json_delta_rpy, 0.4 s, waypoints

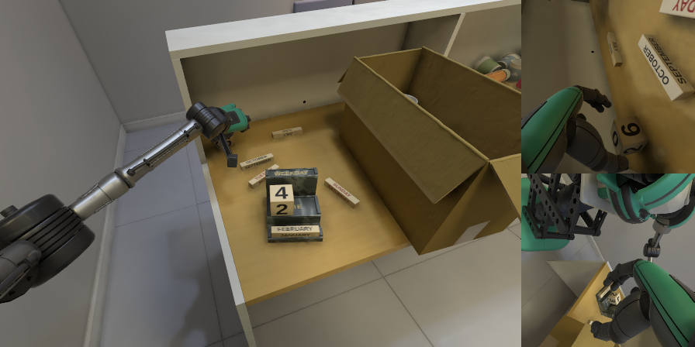R 330 -303 305, 49 19 -85, -58 80 -16, 57, tips 15 11 124, 23 82 125, 7 83 125, -10 40 66, -21 39 60. L 752 306 68, 46 54 -70, -78 62 -4, 80, tips 15 1 124, 24 -94 126, 6 -94 125, -10 -40 66, -22 -39 59. Base. Head 16 31. Camera 175 24 481, 70 23 -68, 27 -96 -6

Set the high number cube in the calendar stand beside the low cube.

{"right": {"position": {"x": 0.0, "y": 0.1, "z": 0.0}, "thumb": {"thumb_x": 0.1, "thumb_y": -0.3, "thumb_z": 0.0}, "index": {"index_x": 0.0, "index_y": -0.1, "index_z": 0.0}, "middle": {"middle_x": 0.0, "middle_y": 0.2, "middle_z": 0.0}, "ring": {"ring_x": 0.0, "ring_y": 0.1, "ring_z": 0.0}, "little": {"little_x": 0.2, "little_y": -0.1, "little_z": 0.1}}, "left": {"position": {"x": 18.9, "y": 25.2, "z": -31.0}, "rotation": {"roll": -0.1, "pitch": 0.1, "yaw": -0.4}, "thumb": {"thumb_x": 0.1, "thumb_y": -0.3, "thumb_z": 0.0}, "index": {"index_x": 0.0, "index_y": 0.0, "index_z": -0.1}, "middle": {"middle_x": -0.1, "middle_y": -0.1, "middle_z": -0.1}, "ring": {"ring_x": -0.1, "ring_y": -0.1, "ring_z": -0.6}, "little": {"little_x": 1.0, "little_y": 0.0, "little_z": 0.0}}, "base": {"forward": 0.1, "left": 0.1, "turn_left": 0.0}}
